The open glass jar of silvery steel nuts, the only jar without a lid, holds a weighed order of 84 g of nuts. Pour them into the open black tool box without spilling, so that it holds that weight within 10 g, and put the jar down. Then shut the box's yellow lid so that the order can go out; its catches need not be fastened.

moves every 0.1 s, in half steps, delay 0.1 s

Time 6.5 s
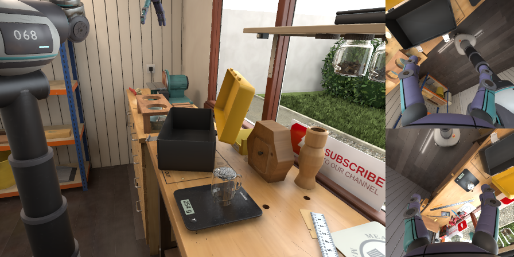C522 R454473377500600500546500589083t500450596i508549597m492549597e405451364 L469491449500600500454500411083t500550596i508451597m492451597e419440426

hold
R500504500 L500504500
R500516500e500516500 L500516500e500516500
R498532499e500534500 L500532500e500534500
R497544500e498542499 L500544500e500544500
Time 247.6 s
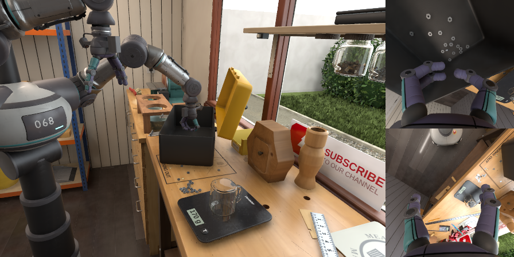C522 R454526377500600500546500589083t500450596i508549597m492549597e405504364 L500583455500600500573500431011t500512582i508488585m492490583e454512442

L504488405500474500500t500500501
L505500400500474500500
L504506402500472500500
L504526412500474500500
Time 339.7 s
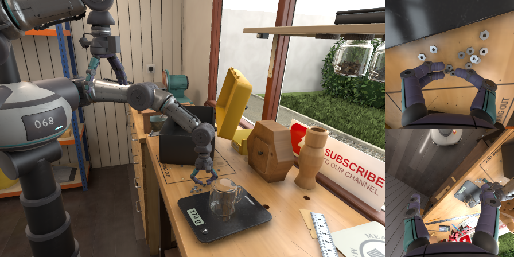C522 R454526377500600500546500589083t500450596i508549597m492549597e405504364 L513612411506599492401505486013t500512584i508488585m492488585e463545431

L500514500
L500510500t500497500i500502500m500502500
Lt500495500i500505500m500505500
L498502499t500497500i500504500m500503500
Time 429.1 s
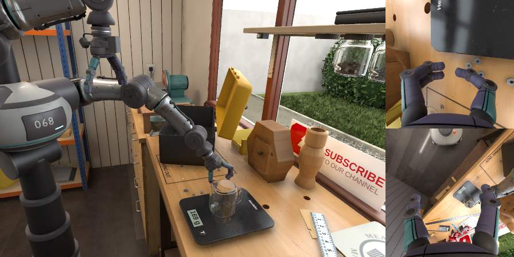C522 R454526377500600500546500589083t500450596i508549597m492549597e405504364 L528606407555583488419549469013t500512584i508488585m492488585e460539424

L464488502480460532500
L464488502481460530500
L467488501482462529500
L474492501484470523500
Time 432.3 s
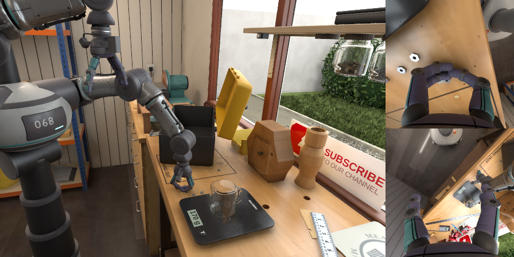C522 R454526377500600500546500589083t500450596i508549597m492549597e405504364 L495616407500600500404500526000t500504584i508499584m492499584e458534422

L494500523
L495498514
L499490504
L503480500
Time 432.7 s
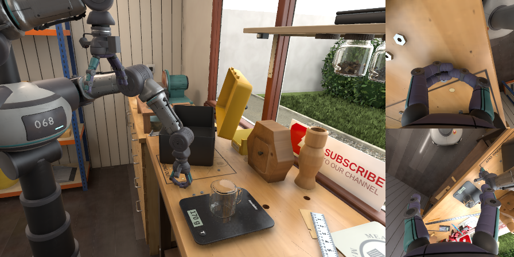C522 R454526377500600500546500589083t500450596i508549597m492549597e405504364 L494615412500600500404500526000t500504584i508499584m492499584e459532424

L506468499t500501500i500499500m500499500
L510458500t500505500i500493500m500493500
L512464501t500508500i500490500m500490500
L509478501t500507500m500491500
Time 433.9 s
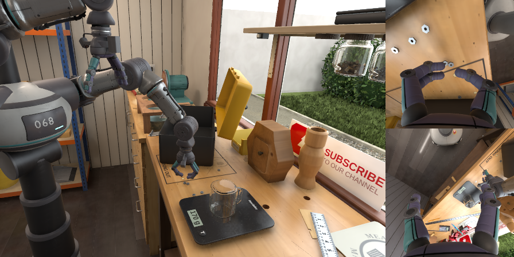C522 R454526377500600500546500589083t500450596i508549597m492549597e405504364 L497607412500600500401500514013t500512584i508489585m492488585e457527425

L511518505500434500500
L509518504500436500500
L507514505500450500500
L505508503500468500500
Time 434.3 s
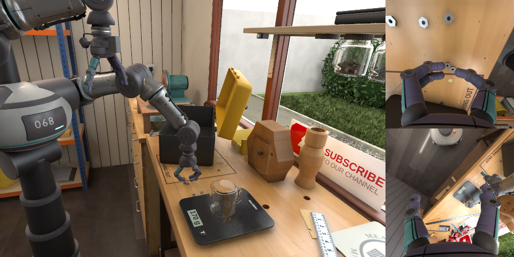C522 R454526377500600500546500589083t500450596i508549597m492549597e405504364 L499611413500600500405500468013t500512584i508489585m492488585e458532423

L502504501500484500500
hold
hold
L500508500
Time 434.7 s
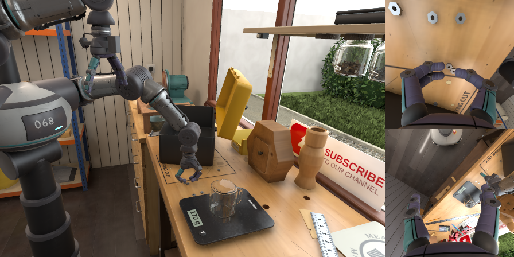C522 R454526377500600500546500589083t500450596i508549597m492549597e405504364 L500612414500600500409500458013t500512584i508489585m492488585e458533422

L500518500500498500500
L500518500
L500512500
L500506500
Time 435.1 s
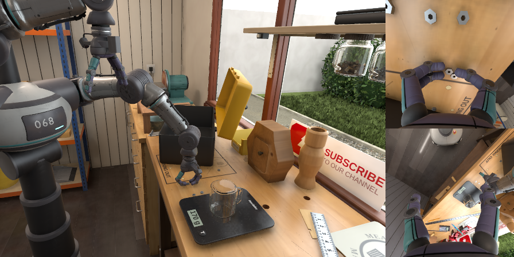C522 R454526377500600500546500589083t500450596i508549597m492549597e405504364 L500615414499600500410499457013t500512584i508489585m492488585e459536422

hold
hold
Lt500496500i500503500m500503500
Lt500495500i500505500m500505500
hold
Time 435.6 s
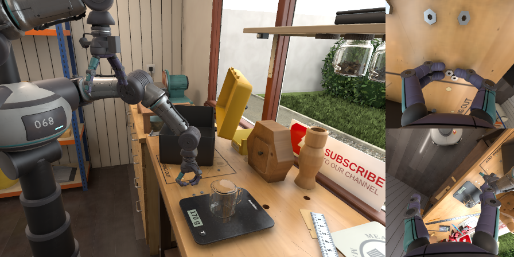C522 R454526377500600500546500589083t500450596i508549597m492549597e405504364 L500616414500600500410500457010t500511584i508490584m492490584e459536422

Lt500499500i500501500m500501500
Lt500499500m500501500
Lt500499499i500500499
hold
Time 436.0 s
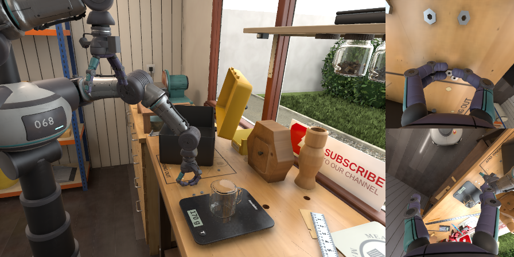C522 R454526377500600500546500589083t500450596i508549597m492549597e405504364 L500616414500600500410500457005t500508584i508492584m492492584e459536422

Li500501500
L500498500
L500496500
L499494502
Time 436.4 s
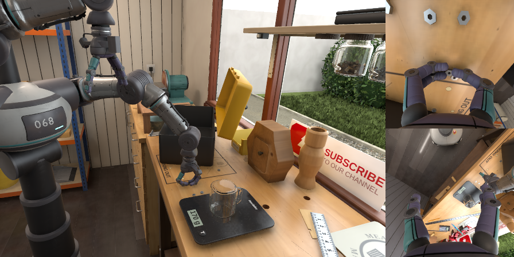C522 R454526377500600500546500589083t500450596i508549597m492549597e405504364 L500615414500600500410500457005t500508583i508493584m492491585e459536422

L499490502t500499500m500502499
L500470510t500500501m500501500
L499440529t500499500i500501500m500502499
L498420545
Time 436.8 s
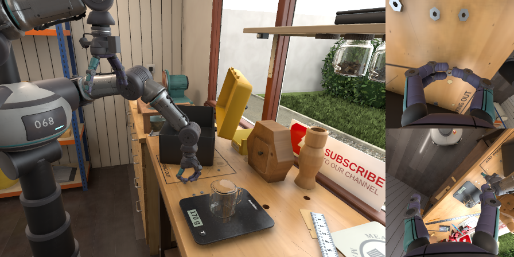C522 R454526377500600500546500589083t500450596i508549597m492549597e405504364 L500610415500600500410500457005t500508584i508493584m492492585e458533423

L497414549t500498499
L498416550
L498418550t500499500m500501500
L499426560t500498499i500501500
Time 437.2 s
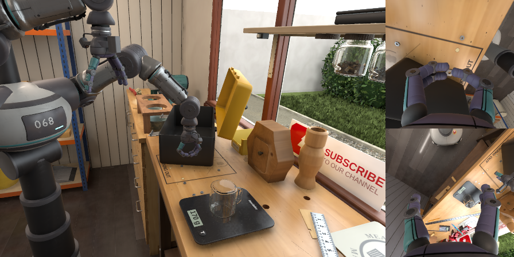C522 R454526377500600500546500589083t500450596i508549597m492549597e405504364 L500594425500600500410500457004t500508584i508494584m492492584e455519429

L498440575m500502499
L499460585t500499500i500500501m500502500
L501480592i500499501
L501506589m500503500
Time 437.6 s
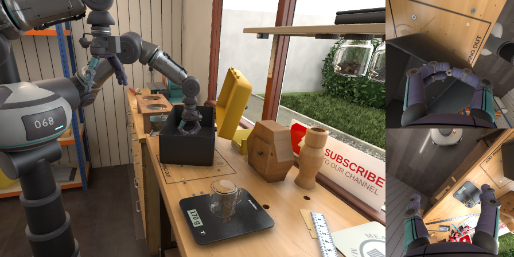C522 R454526377500600500546500589083t500450596i508549597m492549597e405504364 L499581443500600500410500457004t500508584i508494584m492492585e452510439

L500530576
L502542553m500503499
L501526523
L499508504t500498499
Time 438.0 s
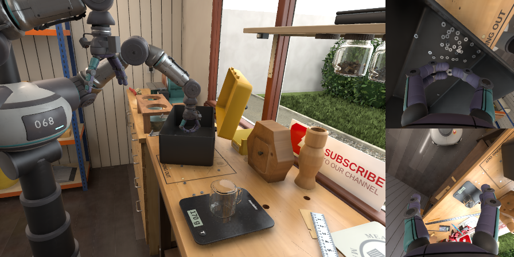C522 R454526377500600500546500589083t500450596i508549597m492549597e405504364 L500587457499600500410499457004t500508585i508494585m492493586e454512449

Lm500503498
Lt500498498
hold
Lm500503498
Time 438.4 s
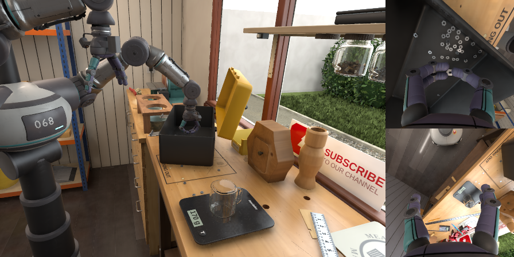C522 R454526377500600500546500589083t500450596i508549597m492549597e405504364 L500587457500600500410500457003t500508585i508494585m492493585e455513449

Lt500497498
hold
Lt500500499i500497500m500500499
L500496500t500504499i500495500m500497499
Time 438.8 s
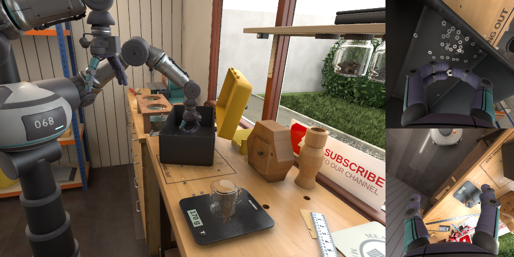C522 R454526377500600500546500589083t500450596i508549597m492549597e405504364 L500587457500600500410500457003t500508584i508494585m492493585e455513449

L500490500i500495500m500496499
L498476496500498500500t500504499m500496499
L498466482500494500500t500502500m500497500
L497468449500488500500t500501501m500498501
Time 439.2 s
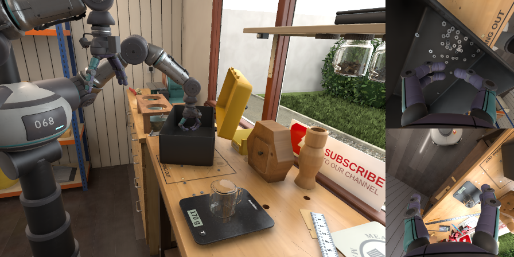C522 R454526377500600500546500589083t500450596i508549597m492549597e405504364 L500584456500600500410500456012t500512583i508489585m492489584e454511449

L495476418500484500500
L494488402500484500500
L493496399500484500500
L495500401500484500500
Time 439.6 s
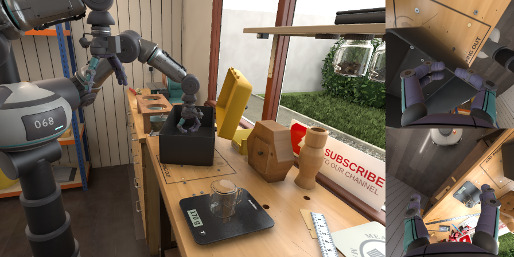C522 R454526377500600500546500589083t500450596i508549597m492549597e405504364 L499580441500600500415500447013t500512584i508488585m492488585e451509439

L495508403500484500500
L494530412500486500500
L494554429500488500500
L499576460498492499500
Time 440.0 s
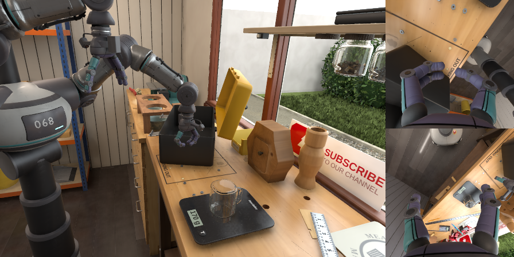C522 R454526377500600500546500589083t500450596i508549597m492549597e405504364 L497584419500600500422500437013t500512584i508488585m492488585e449513426

L500590486498496499500
L500596497
L500590500500498500500
L500568500
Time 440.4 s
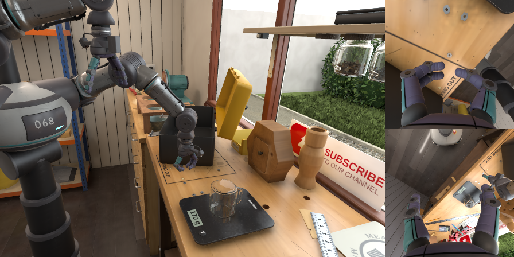C522 R454526377500600500546500589083t500450596i508549597m492549597e405504364 L497604415500600500424500435013t500512584i508488585m492488585e454524421

L499542502
L499520502
hold
hold
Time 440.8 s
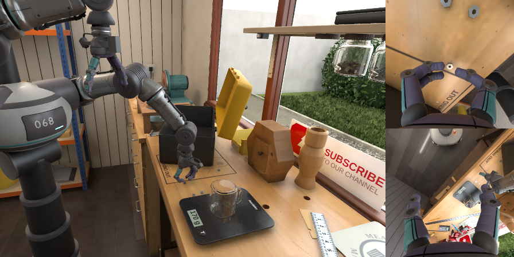C522 R454526377500600500546500589083t500450596i508549597m492549597e405504364 L497612415500600500425500434013t500512584i508488585m492488585e457531421

L500508500500498500500
L500518500500496500500
L500518500
L498512499
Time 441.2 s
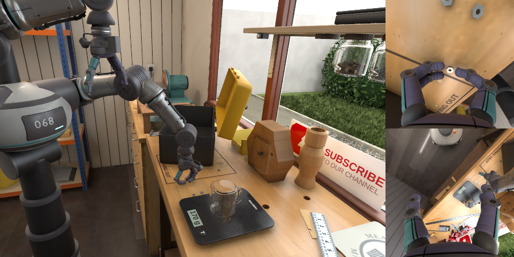C522 R454526377500600500546500589083t500450596i508549597m492549597e405504364 L498615415500600500426500433013t500512584i508488585m492488585e458533421

hold
hold
Lt500498500i500502500m500502500
Lt500495500i500505500m500505500
hold
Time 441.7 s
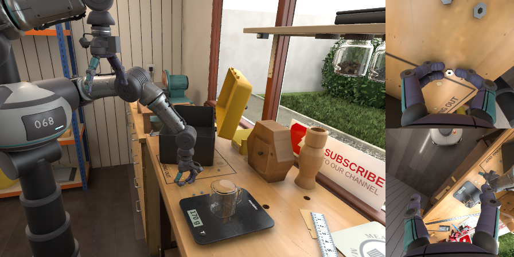C522 R454526377500600500546500589083t500450596i508549597m492549597e405504364 L497616415500600500426500433011t500511584i508489585m492489585e458534421

Lt500500499i500501500m500501500
Lt500499499i500501499m500501499
hold
L500500500
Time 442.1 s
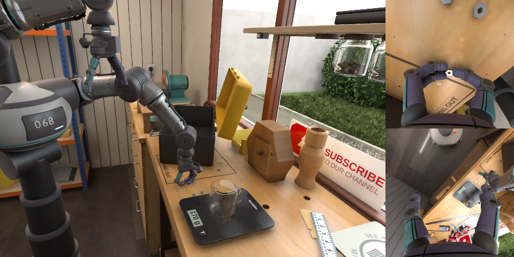C522 R454526377500600500546500589083t500450596i508549597m492549597e405504364 L497616415500600500426500433006t500509583i508492584m492491584e458534421

Lm500501500
Lt500500501i500500501m500501501
L500498500t500499500m500500501
L500494500i500501500m500501500
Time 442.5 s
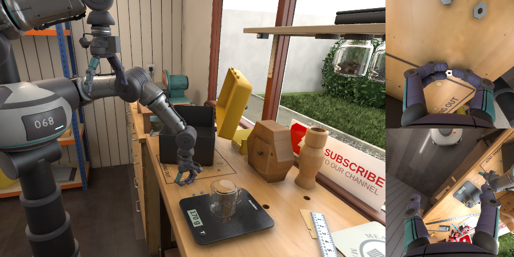C522 R454526377500600500546500589083t500450596i508549597m492549597e405504364 L497616415500600500426500433005t500509584i508492584m492492585e458534421

L500490500t500498499
L499482504m500502499
L501456520t500499501i500501501m500502500
L501430537t500499500i500501500m500502499
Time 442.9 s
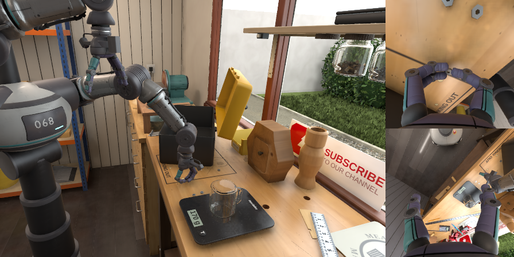C522 R454526377500600500546500589083t500450596i508549597m492549597e405504364 L498613415500600500426500433004t500508583i508493584m492492585e457532421

L500416544t500499499
L501414547t500499500m500502500
L501418547m500502500
L501450530
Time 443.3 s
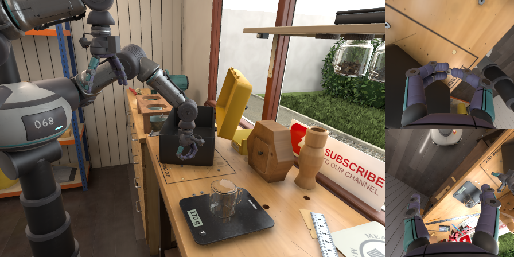C522 R454526377500600500546500589083t500450596i508549597m492549597e405504364 L498594425500600500426500433003t500508584i508494584m492492585e454519427

L500484510
Lm500502499
L500500500t500499499
L499490512m500503499
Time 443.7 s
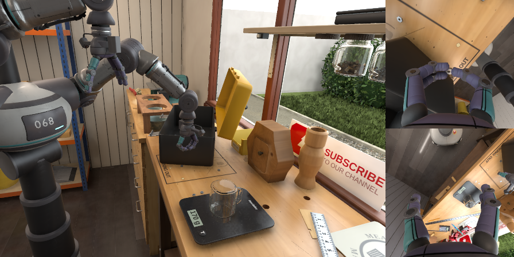C522 R454526377500600500546500589083t500450596i508549597m492549597e405504364 L498590428500600500426500433003t500508585i508494584m492493586e453515429

L500474534
L504462550m500503498
L503458554
L504466564
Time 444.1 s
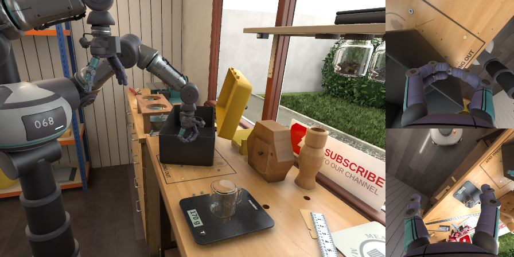C522 R454526377500600500546500589083t500450596i508549597m492549597e405504364 L499584436500600500426500433003t500508584i508494584m492493585e452512433

L504482581t500498499i500500501
L505504587
L503530576
L503542551
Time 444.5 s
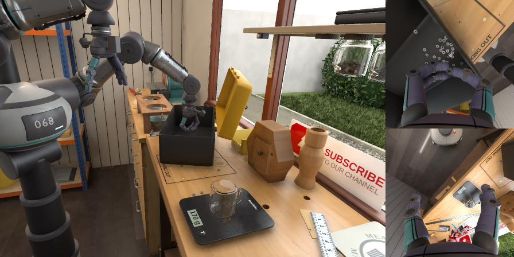C522 R454526377500600500546500589083t500450596i508549597m492549597e405504364 L499582453500600500426500433003t500508585i508494585m492493585e452510443

L501542523t500498498
L501528506
L500512500t500497498
hold
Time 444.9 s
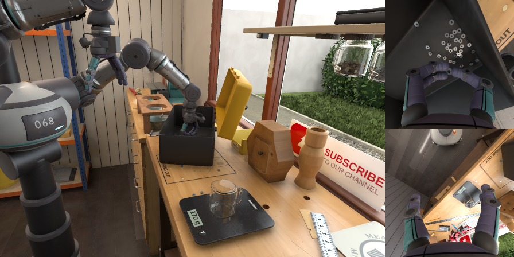C522 R454526377500600500546500589083t500450596i508549597m492549597e405504364 L500590458500600500426500433003t500508584i508494585m492493585e456514448

Lm500503498
hold
Lt500501499i500497500m500501498
Lt500504499i500495499m500497498
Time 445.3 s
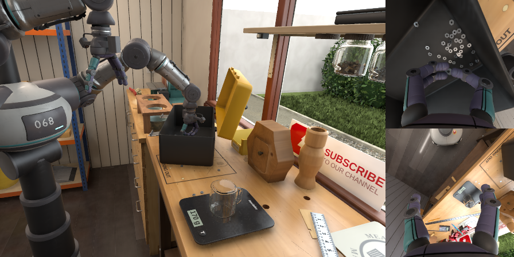C522 R454526377500600500546500589083t500450596i508549597m492549597e405504364 L500590457500600500426500433003t500507584i508494585m492493585e456514448

Lt500505499
Lt500505499m500496499
Lt500502500i500498500m500497501
Lt500501501
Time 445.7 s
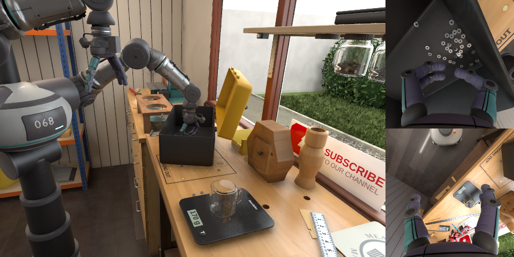C522 R454526377500600500546500589083t500450596i508549597m492549597e405504364 L500590457500600500426500433012t500512583i508489584m492490583e456514447

hold
hold
Lm500500501
hold
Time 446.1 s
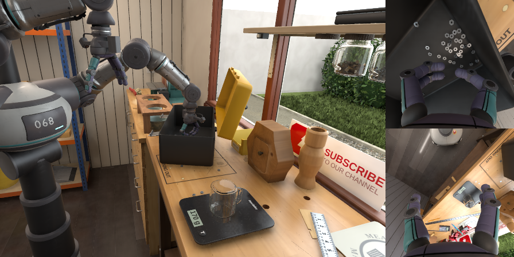C522 R454526377500600500546500589083t500450596i508549597m492549597e405504364 L500590457500600500426500433013t500513584i508488584m492488584e456514447

hold
hold
L498480499
L499460492
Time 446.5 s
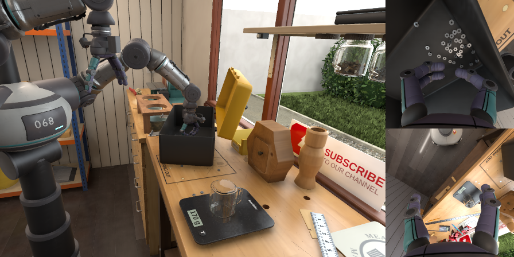C522 R454526377500600500546500589083t500450596i508549597m492549597e405504364 L500590457500600500426500433013t500513584i508488584m492488585e456514447

L503452461500502500500
L507456424500504500500
L508472403500504500500
L508488395500504500500
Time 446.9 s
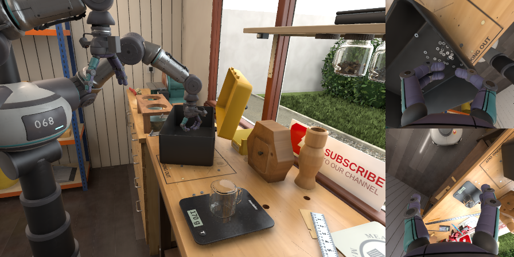C522 R454526377500600500546500589083t500450596i508549597m492549597e405504364 L501580446500600500425500434013t500513584i508488584m492488585e453510442

L509496394500504500500
L509500394500504500500
L509502394500504500500
L509504394498504499500
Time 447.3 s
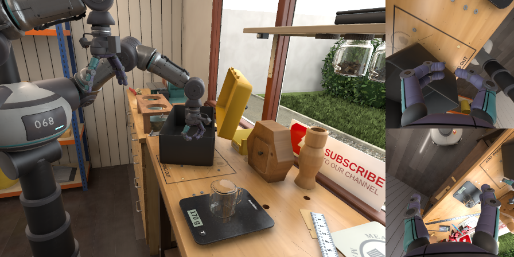C522 R454526377500600500546500589083t500450596i508549597m492549597e405504364 L503580426500600500423500436013t500513584i508488584m492488585e452514430

L509518398498504499500
L509538408500504500500
L507566439500504500500
L503588468
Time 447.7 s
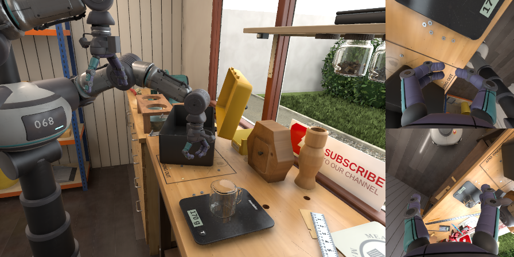C522 R454526377500600500546500589083t500450596i508549597m492549597e405504364 L505586402500600500421500439013t500513584i508488584m492488585e454525420

L501598488
L500598497
L500580500
L502554501
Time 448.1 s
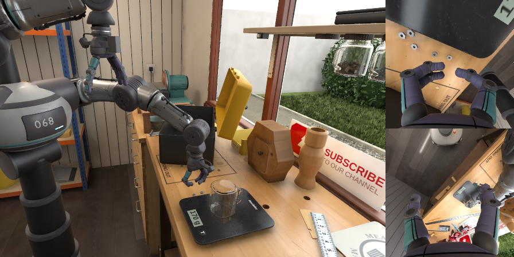C522 R454526377500600500546500589083t500450596i508549597m492549597e405504364 L505604399500600500420500440013t500513584i508488584m492488585e457540418

L500526503
L499508502
hold
hold
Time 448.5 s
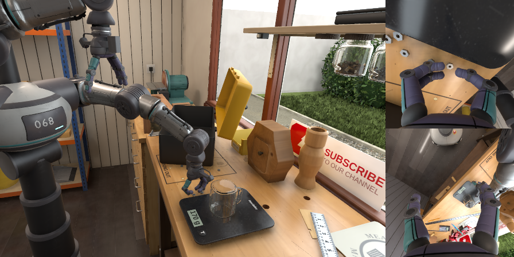C522 R454526377500600500546500589083t500450596i508549597m492549597e405504364 L505612399500600500420500439013t500513584i508488584m492488585e458546418

L501508498500514500500
L500518497500524500500
L498518499500518500500
L498510499
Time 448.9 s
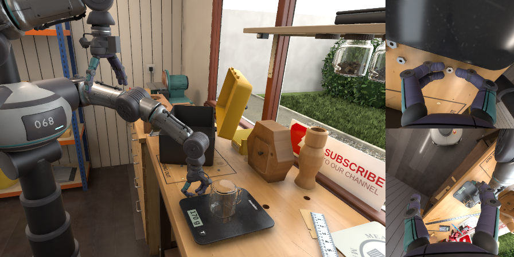C522 R454526377500600500546500589083t500450596i508549597m492549597e405504364 L505615399500600500414500448013t500513584i508488584m492488585e458548418

hold
L500502500
Lt500498500i500501500m500502500
Lt500495500i500505500m500505500
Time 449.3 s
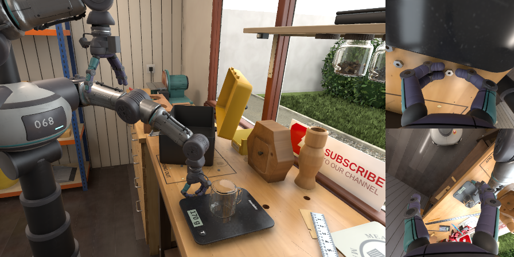C522 R454526377500600500546500589083t500450596i508549597m492549597e405504364 L505616399500600500414500449013t500513584i508488584m492489585e458550419

hold
Lt500499500i500501500m500501500
Lt500499499i500501499m500501499
hold
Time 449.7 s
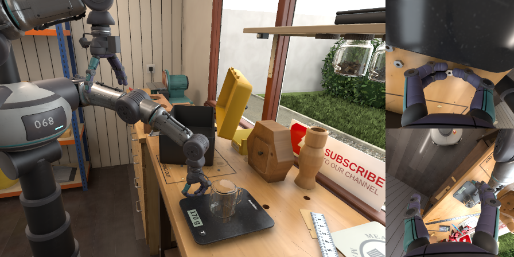C522 R454526377500600500546500589083t500450596i508549597m492549597e405504364 L505616399500600500414500449006t500509584i508492584m492492585e458550419

Li500501500
Lm500501500
hold
hold
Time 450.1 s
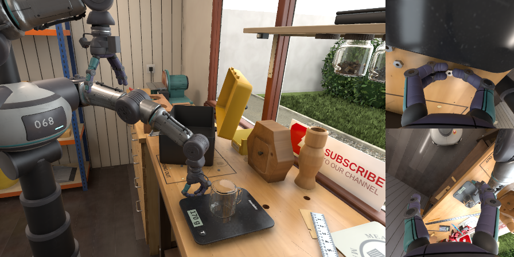C522 R454526377500600500546500589083t500450596i508549597m492549597e405504364 L505616399500600500414500449005t500509583i508492584m492492584e458550419

Lt500499500
L500498500m500502500
L500494500
L500490500
